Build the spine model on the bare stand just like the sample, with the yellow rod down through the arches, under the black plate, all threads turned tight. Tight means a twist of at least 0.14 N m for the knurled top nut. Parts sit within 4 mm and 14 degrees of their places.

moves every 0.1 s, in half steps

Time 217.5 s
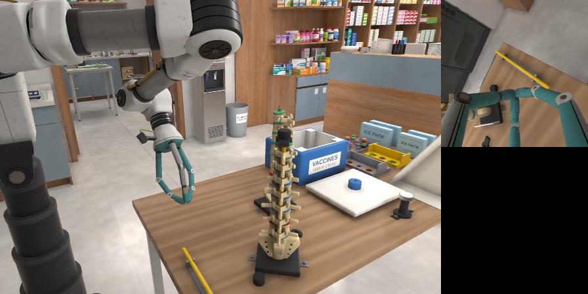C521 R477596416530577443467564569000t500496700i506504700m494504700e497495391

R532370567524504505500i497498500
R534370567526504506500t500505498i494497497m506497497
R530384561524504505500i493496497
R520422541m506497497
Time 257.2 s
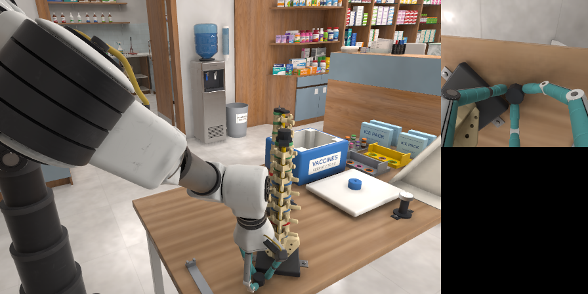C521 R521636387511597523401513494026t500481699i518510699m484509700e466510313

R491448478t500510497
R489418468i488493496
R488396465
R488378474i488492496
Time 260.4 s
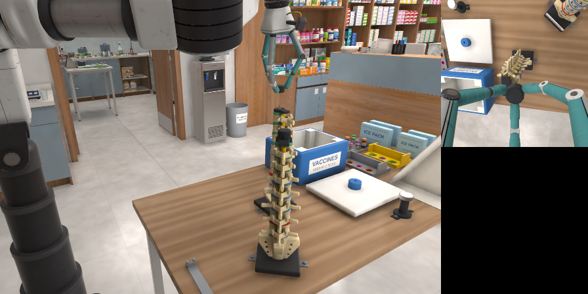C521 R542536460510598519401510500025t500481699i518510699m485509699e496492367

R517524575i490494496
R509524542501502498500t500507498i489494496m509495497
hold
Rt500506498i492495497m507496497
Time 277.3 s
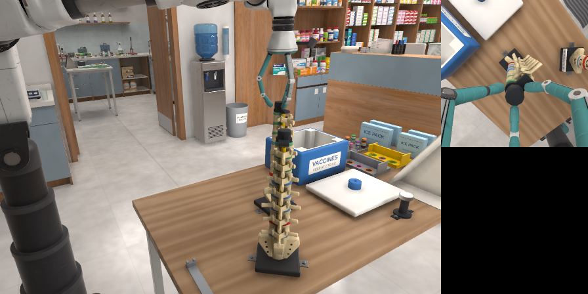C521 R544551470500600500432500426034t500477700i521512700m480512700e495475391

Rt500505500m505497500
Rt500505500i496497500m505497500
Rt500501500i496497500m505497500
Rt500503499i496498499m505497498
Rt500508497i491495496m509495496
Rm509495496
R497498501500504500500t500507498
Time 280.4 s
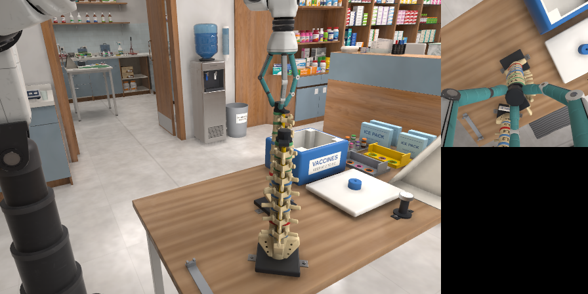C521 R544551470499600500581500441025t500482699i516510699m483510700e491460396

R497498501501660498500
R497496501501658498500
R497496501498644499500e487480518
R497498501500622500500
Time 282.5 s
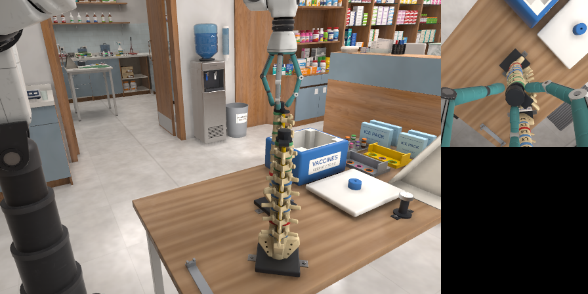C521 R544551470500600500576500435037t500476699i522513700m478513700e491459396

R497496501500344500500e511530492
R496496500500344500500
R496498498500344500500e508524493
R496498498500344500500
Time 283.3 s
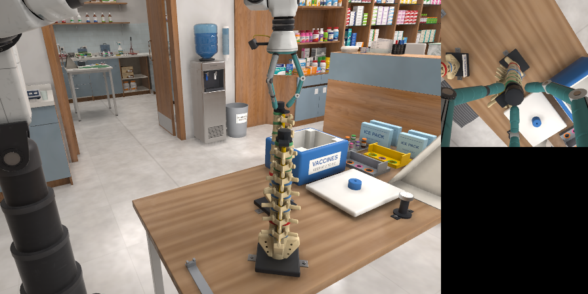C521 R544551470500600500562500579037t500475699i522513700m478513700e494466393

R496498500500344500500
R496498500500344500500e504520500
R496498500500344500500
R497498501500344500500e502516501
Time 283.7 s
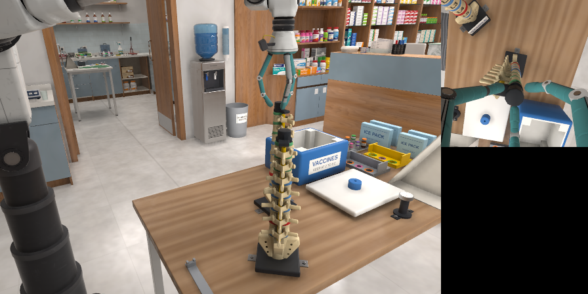C521 R544551469500600500481500598037t500475699i522513700m478513700e494470392

R497496501500342500500
R497496501500342500500
R496496500500344500500e503516499
R496498500500344500500
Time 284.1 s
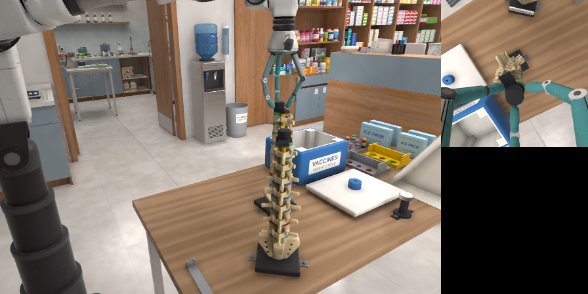C521 R544551469499600500408499540037t500475699i522513700m478513700e495472392

R496498500500344500500e502512501
R497498501501346498500
R497498501501356498500
R497498501500374500500e501512503
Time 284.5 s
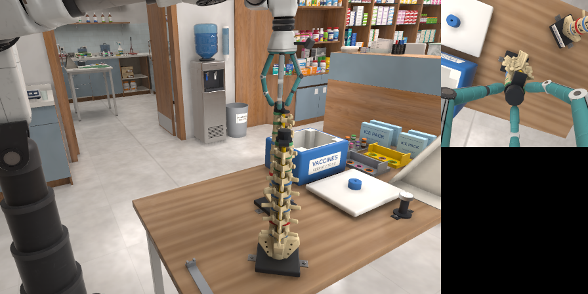C521 R544551470500600500409500458037t500475699i522513700m478513700e495474391

R496498500500412500500
R497496501500450500500
hold
hold
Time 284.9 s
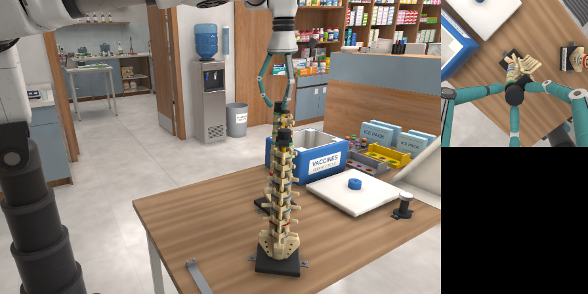C521 R544551470500600500431500427037t500475699i522513700m478513700e495475391

hold
hold
Rt500502500i498498500m503498500
Rt500505500i495497500m505497500
Rm505497500
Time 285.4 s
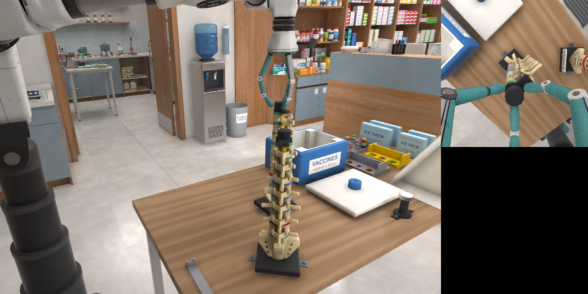C521 R545551469500600500432500427032t500478699i519511700m481511700e495475391

Rt500505500i495497500m505497500
Rt500505500i495497500m501499499
Rt500501500i498499499m503498499
Rt500505498i493496497m509495497
hold
R496496500500504500500i494496498m508495498
R496496500500526500500
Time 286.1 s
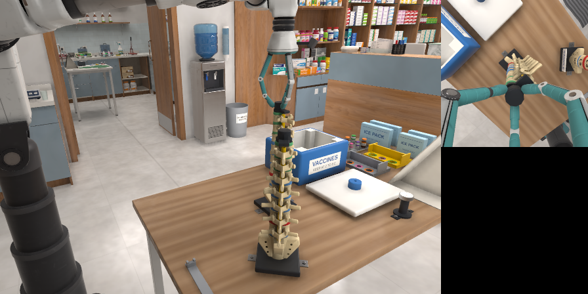C521 R545551469500600500432500427025t500481699i516509700m484510700e495475391

R496496500500556500500
R497496501500596500500e498496504
R497496501500626500500
R497496501498646499500i493499498m506494498e496490505
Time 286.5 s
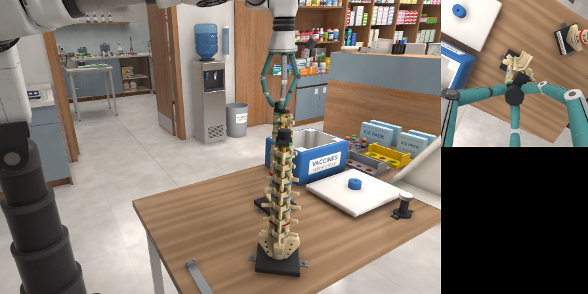C521 R544551469499600500408499462025t500481699i517508700m484510700e495474391

R496498500498656499500
R496498500498660499500e496486505
R496498500500660500500
R497496501500660500500t500506499i492497498m507493497e497486507
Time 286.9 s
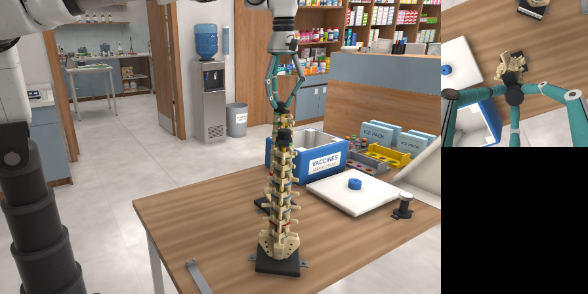C521 R544551469500600500411500545025t500481699i516509700m484510700e495472392

R497498501500660500500t500506498i491497497m509492496
R497498501498660499500t500507498e496488509
R496496500498662499500i490496497
R496496500498662499500e496484509
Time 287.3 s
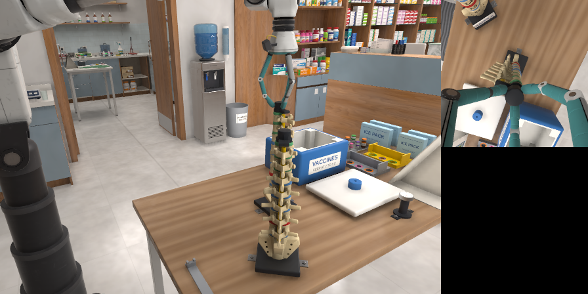C521 R544551469500600500478500598025t500481699i516509699m484510700e494469392

R497496501500662500500t500506498
R497496501500660500500e494482508
R496496500500660500500
R496496500500660500500e493478510
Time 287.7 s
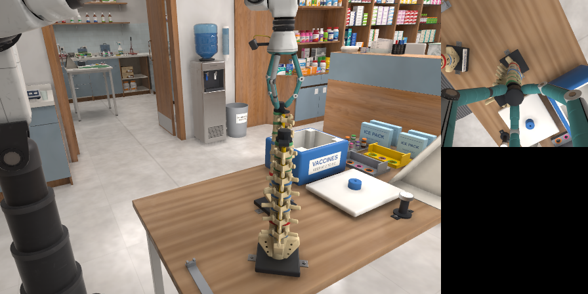C521 R545551470500600500561500579025t500481699i516509699m484510700e494466393

R496498500500660500500
R496496500498662499500
R496498500498662499500e493484514
R496498500498662499500
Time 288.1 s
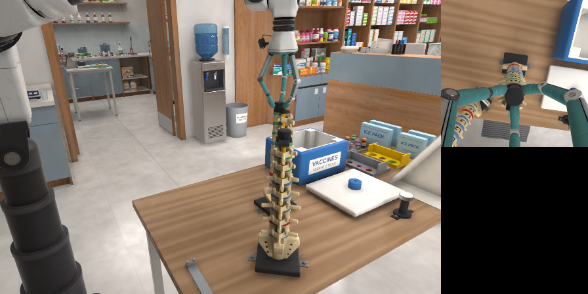C521 R545551470499600500600501502025t500481699i516509699m484510700e492463395

R496496500501660498500e492476516
R496498500501660498500
R496496500500660500500e490476517
R496496500500660500500
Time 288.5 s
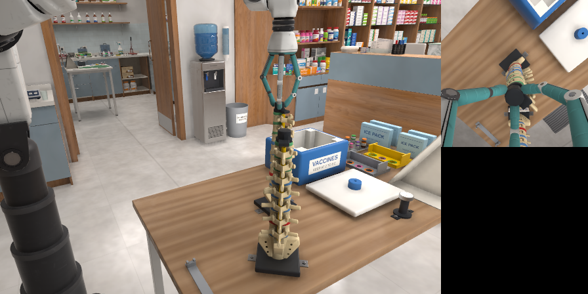C521 R545551469500600500566500425025t500481699i516509699m484510700e491459396

R496498500500658500500e489478523
R496496500498644499500
R497496501498622499500e487482523
R497496501500582500500t500505499i491498498m506493498
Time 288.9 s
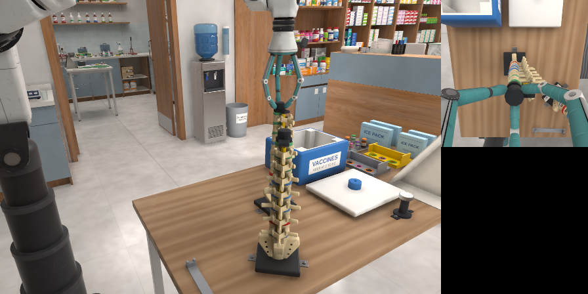C521 R544551469500600500499500400025t500481699i516509699m484509700e489455399

R497496501500546500500i492499498m505493498
Ri493499498
hold
Rt500505499i494498498m507494498
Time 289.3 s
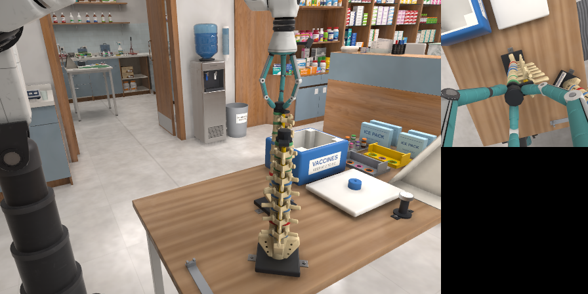C521 R545551469499600500472500404025t500480699i515510699m483509700e488454400

hold
Rt500504499i495498499m505495498
R495498502501494498500t500501499i498499499m502498499
R495498502501484498500t500499500i500501500m499500500
R495498502500456500500t500499500i501501500m499500500e503510499
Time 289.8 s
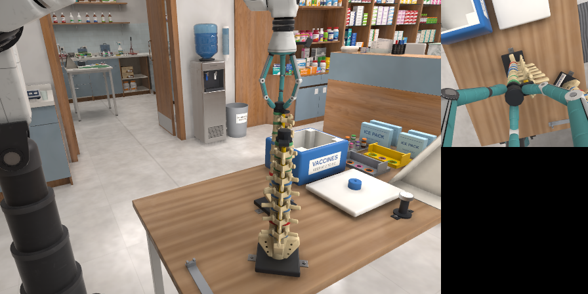C521 R545551469500600500476500403028t500479699i517511700m482510700e488453400

R496498500500428500500t500498500i501501500m498501500
R496498500500394500500t500497500i502501500m498501500
R497498501500370500500t500496500i503501500m497502500e513530486
R497496501500354500500t500498500i503501500
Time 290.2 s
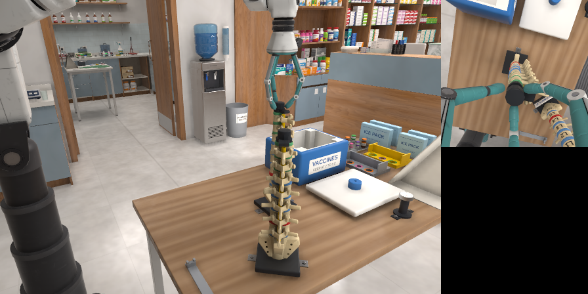C521 R544551470500600500524500403033t500476699i519512700m480511700e489456398

R497496501500348500500i503501500m498502500e511530486
R496496500500346500500
R496496498500344500500m500501499e511530486
R496498500500344500500
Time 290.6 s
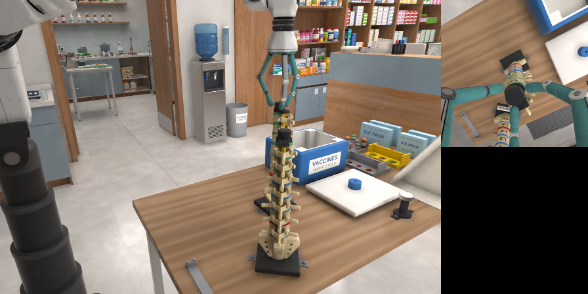C521 R544551469500600500593500463037t500475699i522513700m478512700e491460396

R496498500500344500500i500499500e509528491
R497498501500344500500
R497498501500344500500e507526495
R497496501500342500500
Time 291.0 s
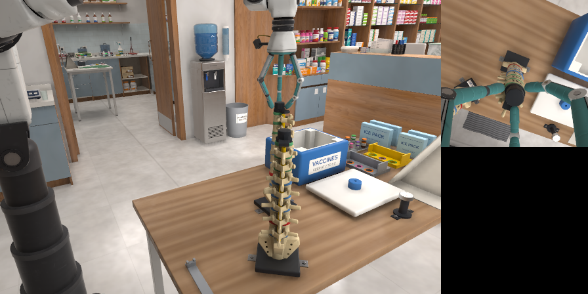C521 R544551469500600500593500536037t500475699i522512700m479513699e493464394

R497496501500342500500e506522496
R496496500500344500500
R496496500500344500500
R496498500500344500500e505520498
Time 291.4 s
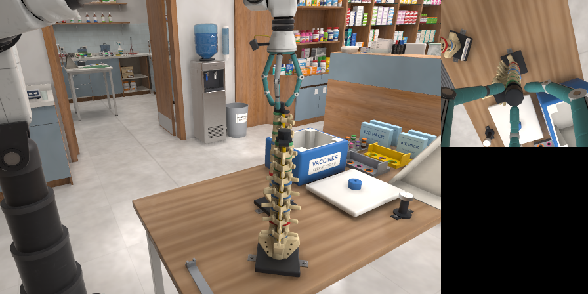C521 R544551470500600500523500597037t500475699i522512700m479513699e494467392

R496498500500344500500
R496496503500344500500
R495498502500344500500e505522503
R497498501500342500500
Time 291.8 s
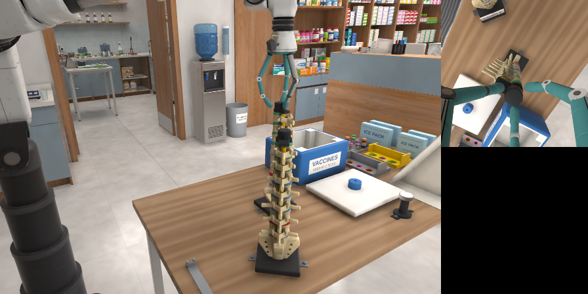C521 R544551470500600500451500587037t500475699i522512700m479513699e495470392

R497498501500342500500e502516501
R497496501500342500500
R496498500500344500500e502514501
R496498500500344500500
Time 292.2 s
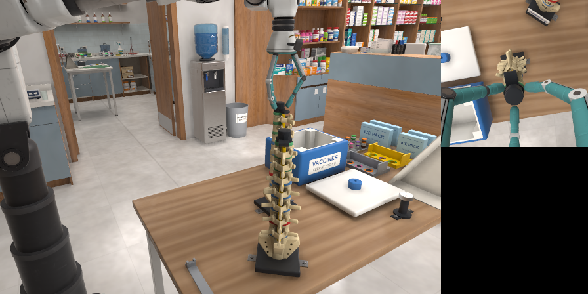C521 R544551470499600500400499508037t500475699i522512700m479513699e495473392

R496496500501346498500e504516497
R497496501501356498500
R497496501500374500500e500512500
R496498500500412500500
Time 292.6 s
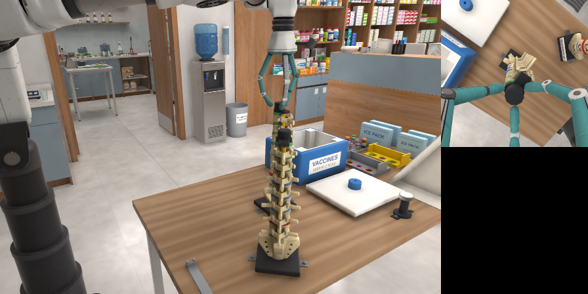C521 R544551470500600500422500437037t500475699i522512700m479513699e495475391

R497498501500450500500
hold
hold
hold
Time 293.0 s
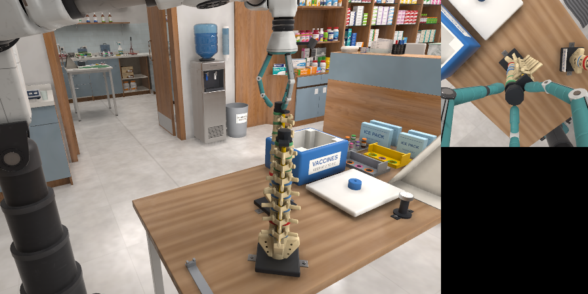C521 R544551470500600500433500426037t500475699i522512700m479513699e495475391

hold
R496496500t500501500i497499499m501499500
Rt500504500i495497499m504498500
Ri495498500
Rt500504500i497498500m504498500
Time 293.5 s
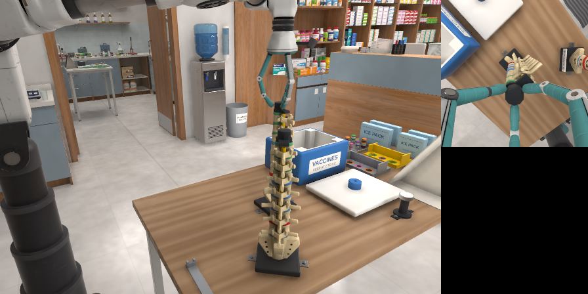C521 R544551470500600500433500426029t500479699i518510699m482511699e495475391

Rt500504500i501500500m504498500
Rt500499500i501500500m504498500
Rt500499500m500499500
Rt500506498i493496498m505496498
Rt500511497i487493496m511493496
Rt500509498i489494497
R497498501500502500500t500509498i489493496m512493496
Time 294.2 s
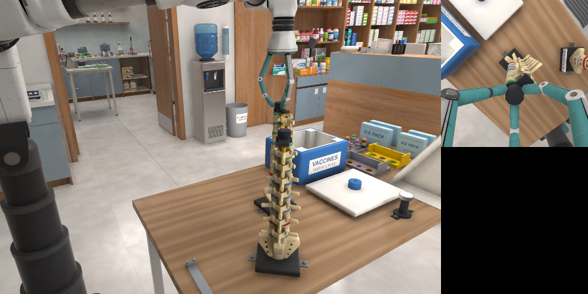C521 R544551470500600500432500426024t500481699i517510699m485509699e495475391

R497498501500526500500
R497498501500554500500e498496504
R497498501500592500500i488493496m511493496
R496496500498620499500
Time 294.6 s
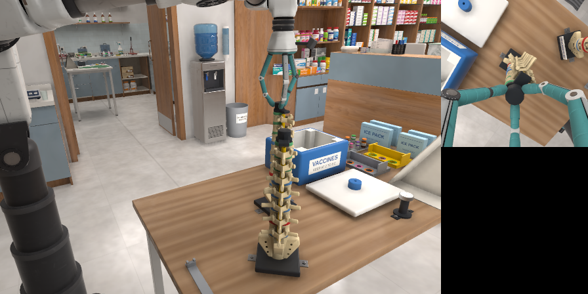C521 R544551470499600500413500451024t500481699i517510699m486509699e495474391

R496498500498640499500e496492503
R496498500498648499500
R496498498500652500500e497484505
R496498498500654500500t500510497m511493496
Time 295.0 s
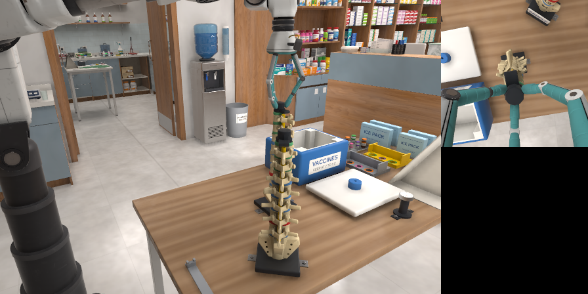C521 R544551470500600500404500529024t500481699i516510699m485509699e495472392

R496498498500654500500t500512496i486492495m513492495
R496498500500654500500t500513496i485491494m515490494e497490505
R494498499500654500500t500513496i484490494m516490494
R494498499498654499500e496486509
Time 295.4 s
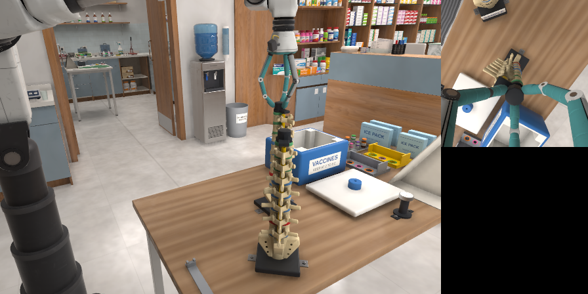C521 R545551470500600500449500586024t500481699i516510699m485509699e495470392

R494498499500654500500
R493498501500654500500e497484512
R493498501500654500500
R493498501500654500500
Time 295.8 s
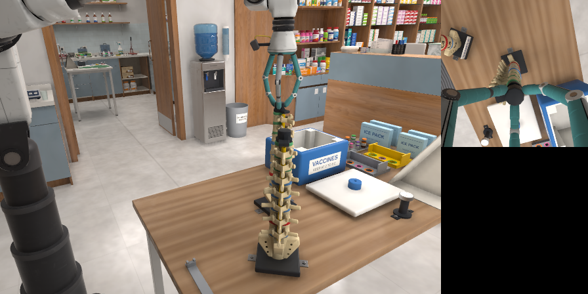C521 R545551469500600500541500591024t500482699i516510699m485509699e494467392

R495498502500654500500e495486511
R493498501500652500500
R495498502500652500500e493482514
R495498502500654500500
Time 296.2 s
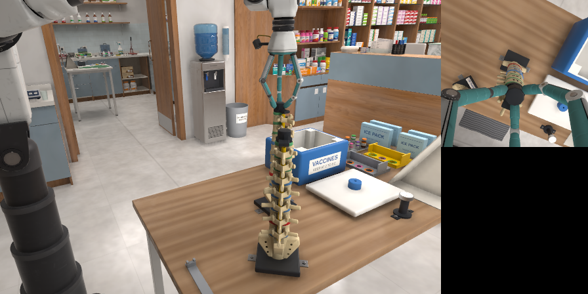C521 R545551469500600500591500541024t500482699i516510699m485509699e493464394

R494498504500654500500e492480516
R494498504500654500500
R494498504500654500500e492482516
R496498505500652500500i482492494m513487494
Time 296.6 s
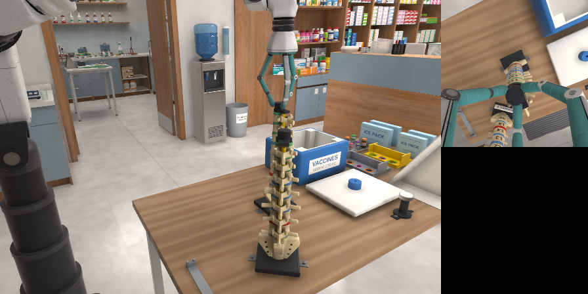C521 R544551469500600500586500449024t500482699i518505699m489514699e492461395

R496498503500638500500i480495494m511483494e490482515
R495498502500616500500i479501495m508479494
R496496500501580498500i479503495m507477494
Ri479505495m506475494
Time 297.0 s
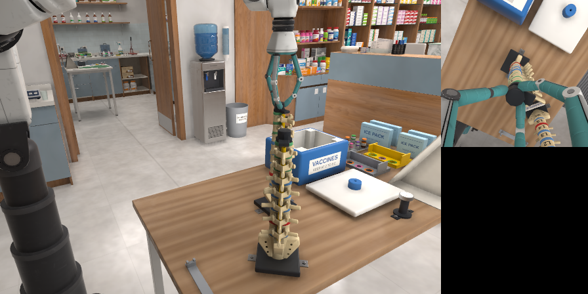C521 R545551470500600500543500410023t500482699i517502698m491517698e490457397

R496498500i479507495
hold
hold
hold
R492494498t500510497i487503497m507482495
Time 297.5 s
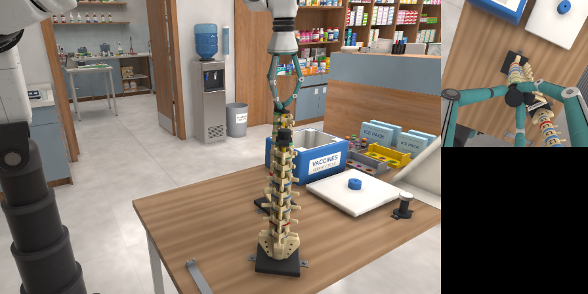C521 R545551470500600500539500408023t500482699i516501698m490517699e490457397

R492490498t500504499i494503499m502493499
R492474498t500499500i500501500m499500500
R492452498t500499500i500501500m498500500
R483422498t500498500i500501500m497500500
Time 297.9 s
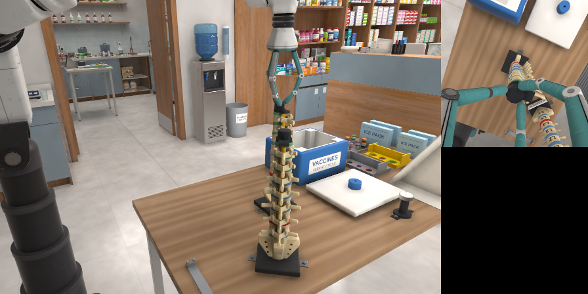C521 R544547470500600500538500408026t500481699i518502699m489518699e490456397

R469404496t500498500i500501500m498500500e484452488
R443402495t500493500i506507500m491500500
R420410491t500487501i510511501m486501501
R412428489t500484501i513513501m482502501
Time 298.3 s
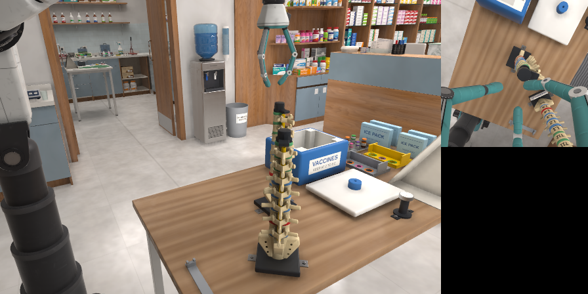C521 R536533469501600500538500408046t500469699i526511699m477518699e486446392

R423446490t500483500i514512500m483505500
R447466495t500483500i515511500m483506500
Rt500483500i515510500m484507500
Ri511507500m489505500
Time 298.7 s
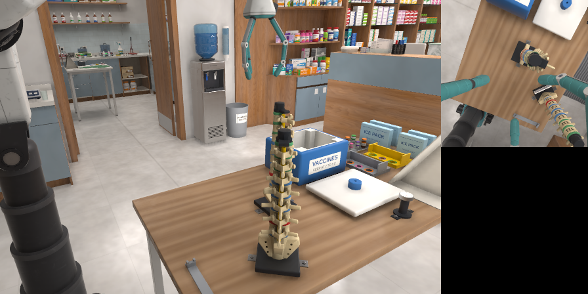C521 R528527467500600500539500408092t500446700i545525700m455526700e484441387

R496496500499500502500m494503500
hold
R496498500
hold
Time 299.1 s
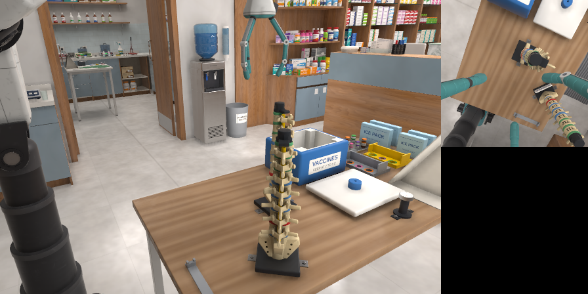C521 R528527467500600500539500408099t500444700i548527699m452528700e484441387

hold
hold
hold
hold
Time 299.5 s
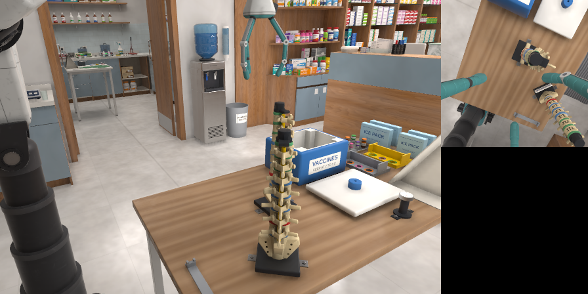C521 R528527467500600500539500408099t500444700i548527699m452528700e484441387

hold
hold
hold
hold
